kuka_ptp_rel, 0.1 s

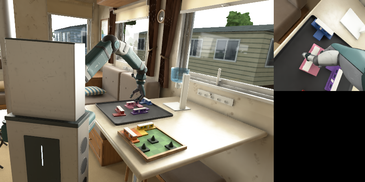R joints 30 42 80 58 33, 556 -252 50, -28 54 -80, 37 -71 -60, 0, tips 70 36 112, 21 41 116, 5 43 114. Torso joints 474. Base. Camera -710 -370 449, 97 8 -25, 10 -99 7

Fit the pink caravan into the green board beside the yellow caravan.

PTP_REL {A1 0.07, A2 0.28, A3 0.72, A4 -1.48, A5 -0.05}
